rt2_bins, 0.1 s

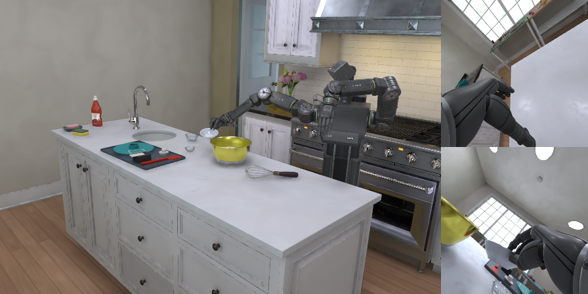R 251 -734 121, 81 -9 -57, 57 -6 82, 0, tips 11 39 102, 22 48 105, 3 51 105, -8 35 48, -18 34 43. L 572 -34 275, 0 0 -100, -100 0 0, 81, tips 13 10 103, 18 -89 104, 3 -90 105, -11 -90 102, -24 -88 86. Base. Camera 2339 239 711, -87 -39 -29, -41 91 2

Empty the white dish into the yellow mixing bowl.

0 141 137 137 128 127 137 255 128 128 128 128 128 128 128 128 128 128 128 128 128 128 128 128 128 128 128 128 128 0 128 128 128 128 128 128 128 128 128 128 128 128 128 128 128 128 128 128
